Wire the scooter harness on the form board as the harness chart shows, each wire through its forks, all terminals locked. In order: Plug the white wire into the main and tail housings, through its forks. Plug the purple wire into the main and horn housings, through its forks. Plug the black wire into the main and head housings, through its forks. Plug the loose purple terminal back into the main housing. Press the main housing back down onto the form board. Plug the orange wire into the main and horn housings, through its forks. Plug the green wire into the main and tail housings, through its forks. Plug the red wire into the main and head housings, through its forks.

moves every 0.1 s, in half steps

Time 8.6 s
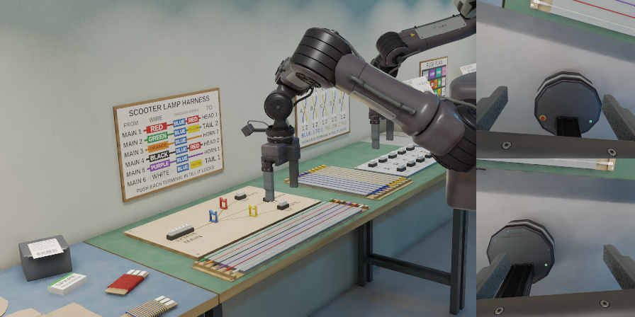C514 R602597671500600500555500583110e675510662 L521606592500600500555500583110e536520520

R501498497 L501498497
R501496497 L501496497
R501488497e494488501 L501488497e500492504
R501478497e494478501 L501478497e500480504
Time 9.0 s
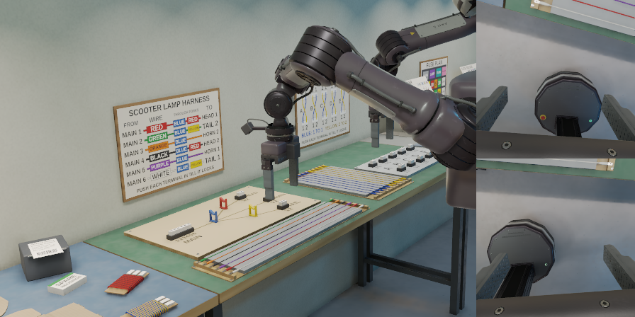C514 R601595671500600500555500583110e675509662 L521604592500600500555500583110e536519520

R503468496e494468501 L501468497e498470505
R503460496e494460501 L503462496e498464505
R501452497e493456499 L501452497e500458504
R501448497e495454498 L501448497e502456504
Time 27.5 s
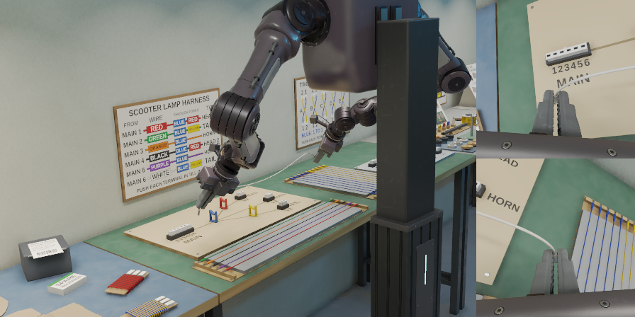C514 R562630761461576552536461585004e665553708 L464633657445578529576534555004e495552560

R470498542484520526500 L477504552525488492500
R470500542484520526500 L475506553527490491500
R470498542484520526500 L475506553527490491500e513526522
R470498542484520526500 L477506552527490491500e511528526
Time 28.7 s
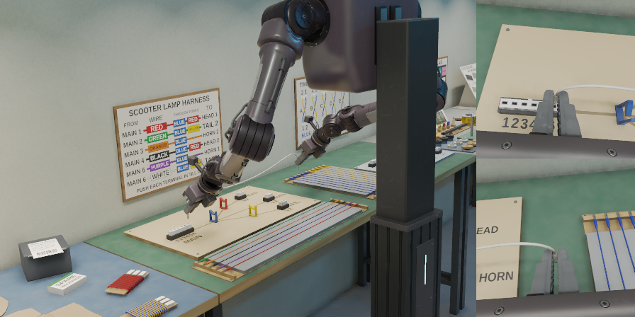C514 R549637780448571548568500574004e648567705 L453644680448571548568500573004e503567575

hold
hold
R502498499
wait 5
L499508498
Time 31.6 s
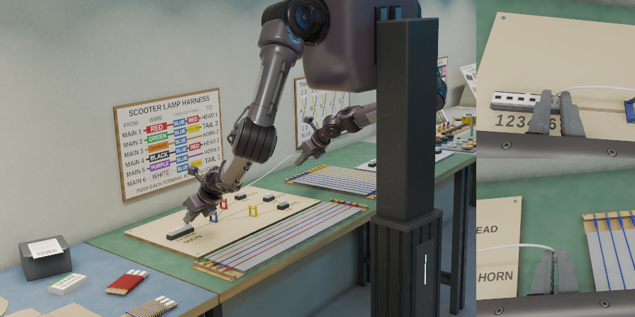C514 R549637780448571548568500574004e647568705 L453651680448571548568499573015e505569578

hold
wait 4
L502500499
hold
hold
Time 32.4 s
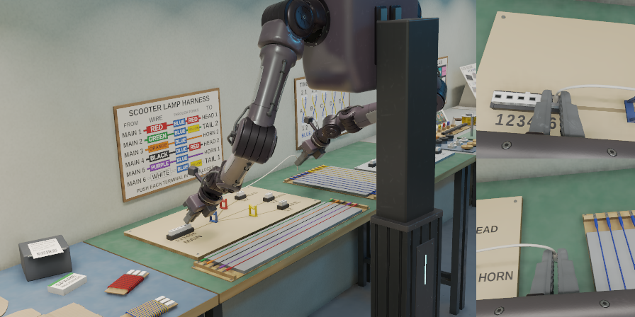C514 R549637780448571548568500574004e647568705 L453652680449571548568500573009e505569578

hold
L509486491
L520474486
L532460488492500493500
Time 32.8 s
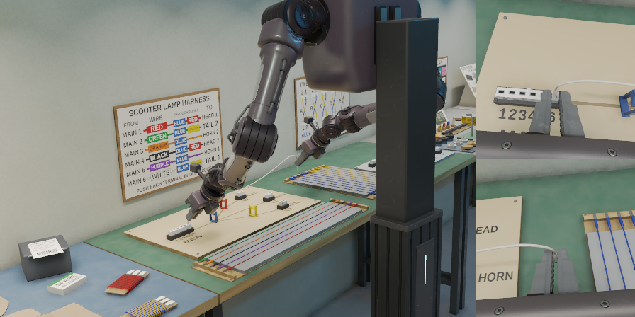C514 R549637780448571548568500574004e647568705 L456648678449572548568500573009e505568575

L539452503485500483500
R502500499 L538454519479500477500
R504504503 L537462535476500474491
R505510506 L532474556474500475500
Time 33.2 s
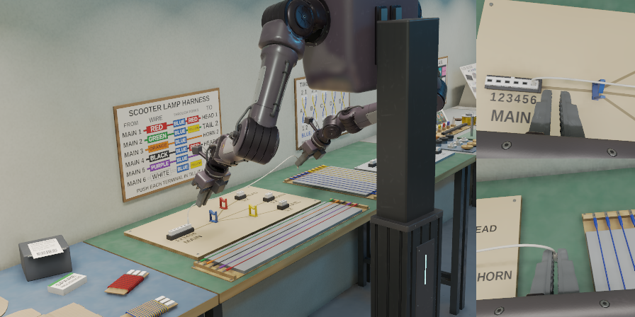C514 R549638780448571548568500574004e647568705 L464639683463586535568500573009e506569577

R508516507 L527492567476500474500
R505518502 L521514561481500480500
R501516497 L515534544487500487500
R494510492 L507546519
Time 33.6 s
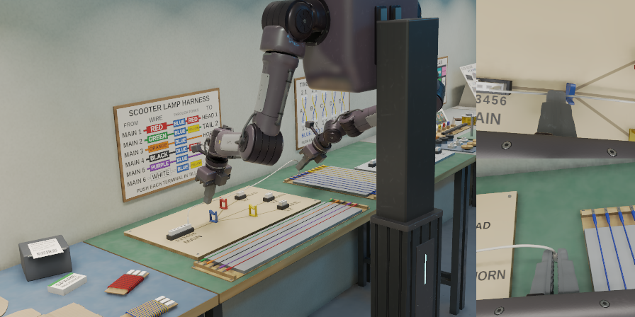C514 R550642781448571548568500574004e646568705 L468644696474594523568500574000e509576597

R491506487 L501548502
R489504483 L500548496
R490504485 L502544495
R490502489 L508530494
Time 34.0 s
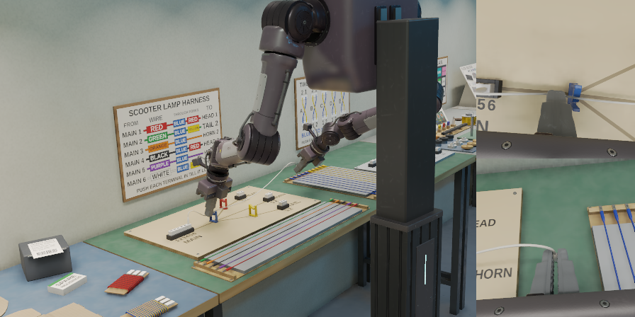C514 R547643778448571548568500574004e645569704 L468654695475594523568500574000e508576600

R490500489 L512516492
R489498487 L511512490
R488496486 L505512493
R491490487 L500512500
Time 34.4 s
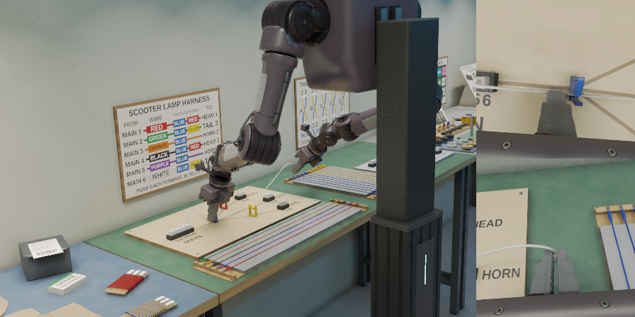C514 R545643776448571548568500574004e643570703 L470657694474594523568500574000e508576599

R493484490 L494510505
R498470496 L489508510
R505456493 L486502512
R520444472496500497500 L488498508
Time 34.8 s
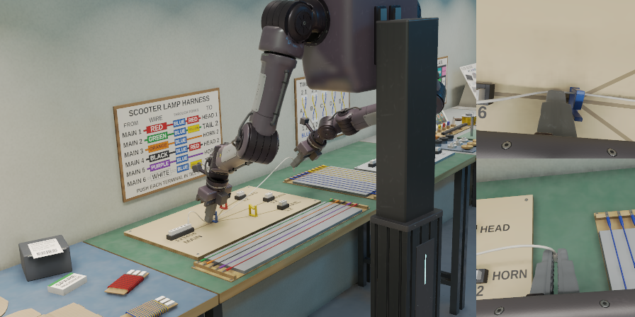C514 R545636774448571548568500574004e646569703 L467659696474594523568500574000e508576602

R532434448495500494500 L495498503
R541434430493500490500
R546444421490500489500e556468483
R549462415490500489500
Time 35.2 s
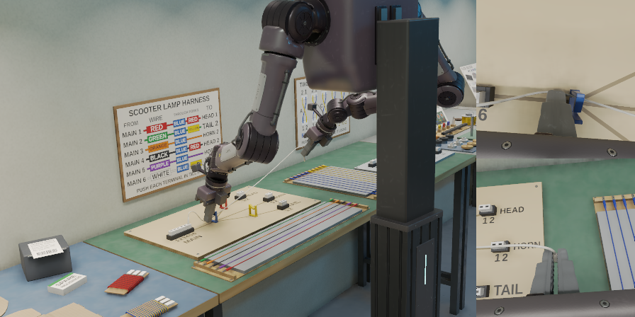C514 R554623759453577543568500574004e659563699 L467659696474594523568500574000e507576603

R551478410490500489500
R552492407488500488500
R554504406488500488500
R552520412489500487500 L501490497
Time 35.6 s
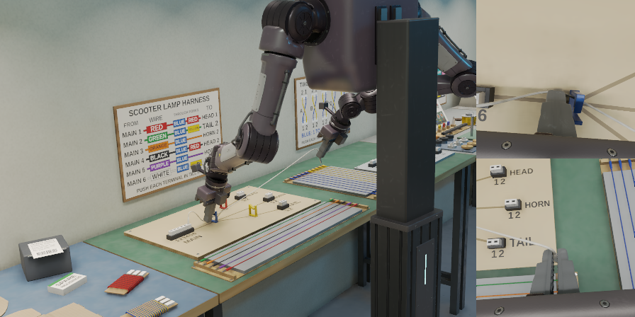C514 R564621741459584537567500574004e670555692 L467659697475594523568500574000e507576603

R547532423492500488500 L501480497
R532550453495500494500 L502464495
R518566482e496506500 L507452496
R510566497e487516502 L531452505
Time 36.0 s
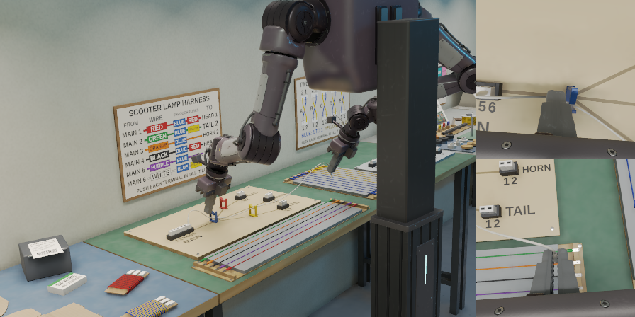C514 R572634731464587533568500574004e673552690 L468650696474594523568500574000e508576600

R507556501e486516498 L555458513e505500493
R504536500500500500500e488512499 L578472522e502498499
R504518498 L592486528e499500512
R501510497 L600494531e498502519
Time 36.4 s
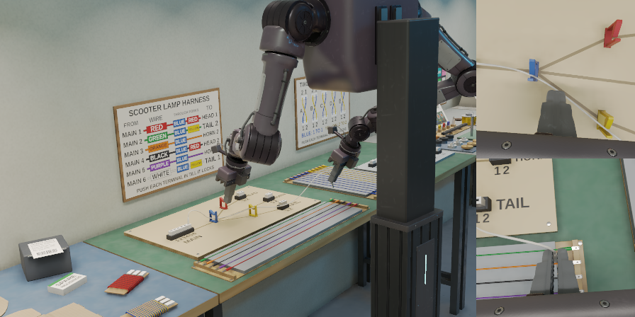C514 R573641731464587533568500574004e671554689 L486645702474594523568500574000e509576600

R499508498 L595498529e497502526
R496504497 L566514521e499502525
L534532510e501502520
R496498496 L513540503e504502516
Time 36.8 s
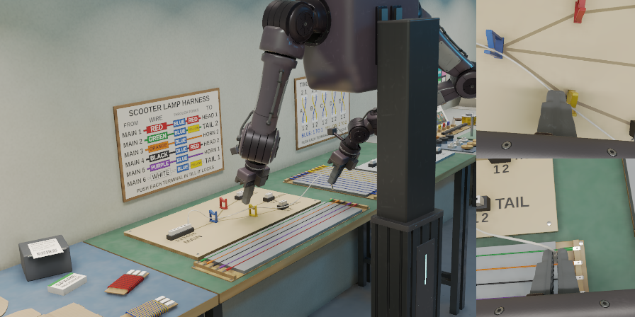C514 R572642731464587533568500574004e670555689 L498648706474594523568501574000e508577605

R493498495 L505542497e505500511
R493498495 L507534492e504500504
R493500495 L510520488e503500496
R493500495 L514512484e502500490
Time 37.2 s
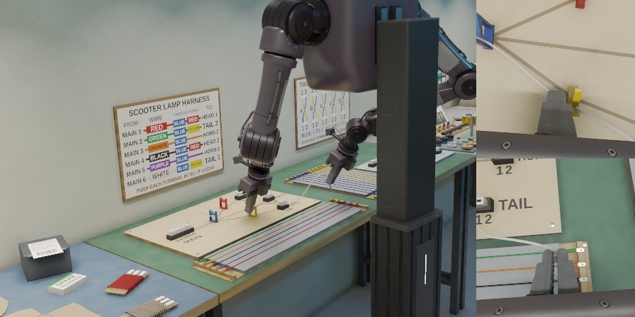C514 R570642730464587533568500574004e669556689 L500656705474594523568500574000e509577606

R493498495 L515508481e501500488
R494498496 L512506488e501500493
R495498498 L505508493e502500499
R492498502 L496508502e501500506
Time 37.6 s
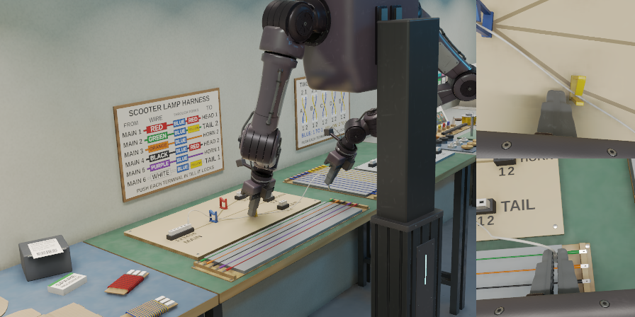C514 R569642730464587533568500574004e668557689 L502658703474594523568500574000e509577604

R486498507501500502500 L489506510
R480500514504500503500 L481502516
R477498516504500503500 L479500517
R485498510 L486498512
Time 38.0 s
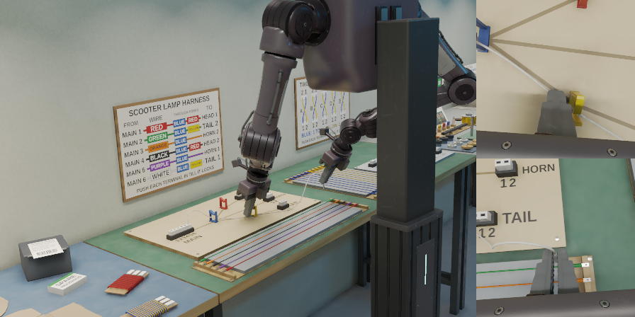C514 R565642733463586535568500574004e665560690 L499659706474594523568500574000e509577608

hold
hold
hold
hold
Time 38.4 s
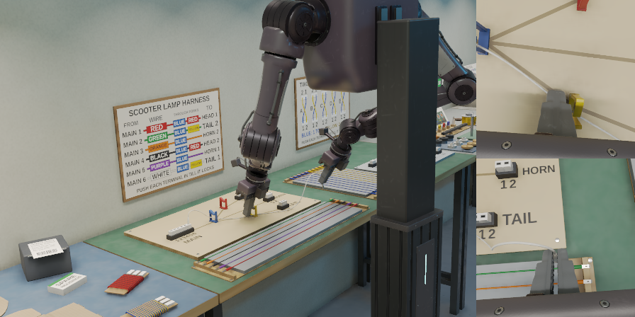C514 R565642734463586535568500574004e665560690 L498659707474594523568500574000e509577608

hold
R498498496
L498498496
R498498496 L498498496
hold
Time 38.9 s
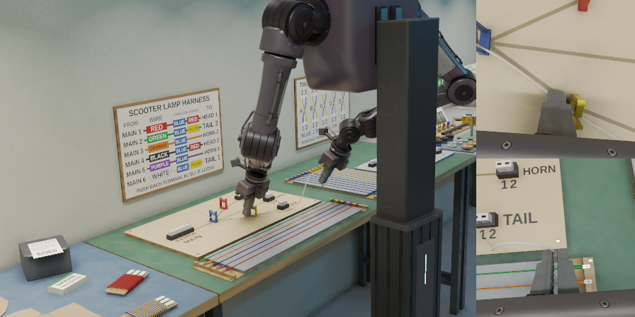C514 R564642734462586535568500574004e665560690 L498659706474594523568500574000e509577608

hold
hold
R468488489506500508500 L504472496
R437478480513500513500 L506446490500502500500
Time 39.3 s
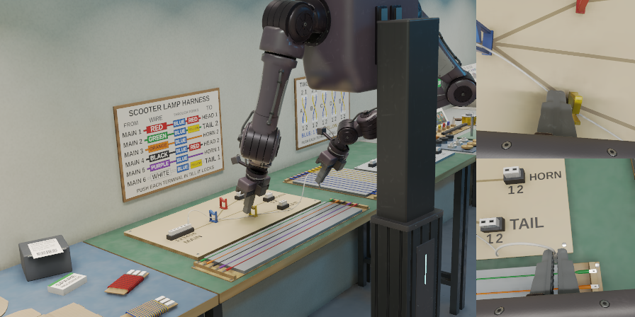C514 R560641732459583537568500574004e664561689 L499654706475594523568500573000e509577607

R425474475514502515500 L502436486498506501500
R425474475513500513500 L494440483497512504515
R425478475513500513500 L487450482496522504500
R428484476513500513500 L475462481492528506500
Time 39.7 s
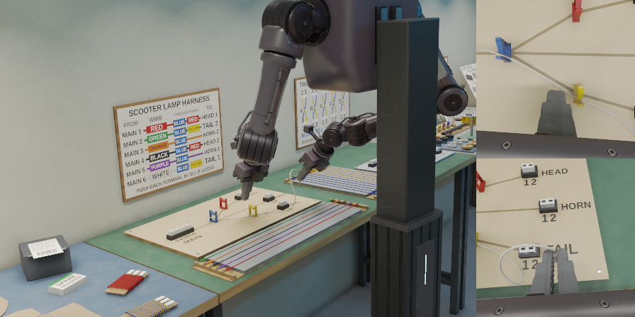C514 R543636727451575545568500573004e655568687 L497643703475594524577504564000e507576601

R436494478510500511500 L471470481491532509500
R444504481505500506500 L471476481491534509500
R451516482 L469478482491534509500
R461524484 L469480482491534509500
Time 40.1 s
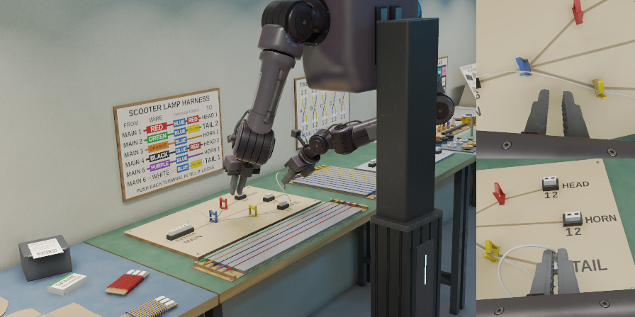C514 R532637724448571548568500573004e644574683 L490638699475594524589512545015e505575597

R477528489 L471482481490532507500
R491528496 L471482481490532507500
R501522497 L471480483491534509500
R504516498 L470480484491534509500
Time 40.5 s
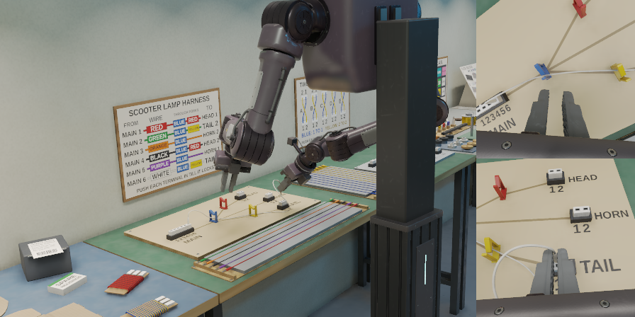C514 R528644723448571548568500573004e639576682 L483633695475594524596522516015e504574594

R502510499 L470482484491532509500
L471482483491532509500
R502498499 L475484486492528506500
L482488487494520505500e490496503
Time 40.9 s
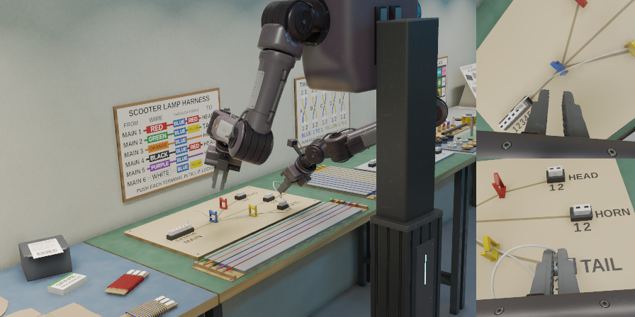C514 R528645723448571548568500574004e639576682 L476630692475594524596527493015e503573593

L492494493497510504500
hold
hold
L502498499500500500500
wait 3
L504498500
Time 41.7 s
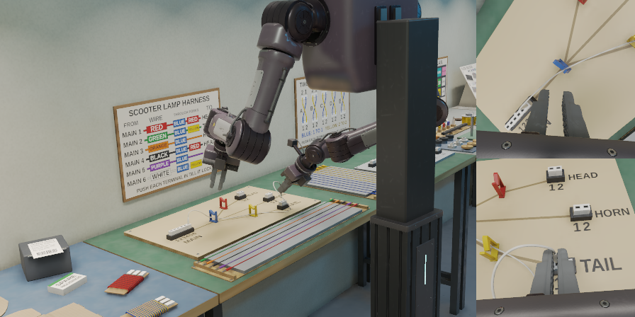C514 R528645723448571548568500574004e639576682 L475630691475594524595528490015e502573593

R503498501
hold
hold
hold
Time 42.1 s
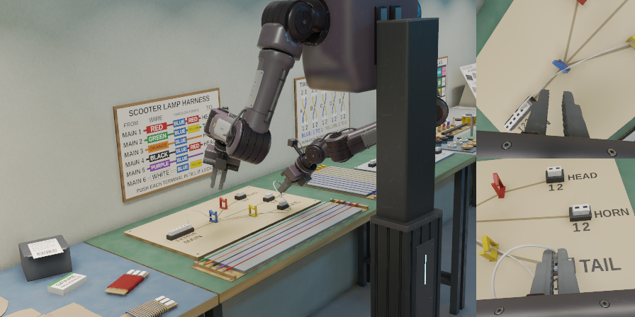C514 R529645723448571548568500574004e639576682 L476630691475594524595528490015e502573593

R502508499
R502516499
R502516499
R502514499
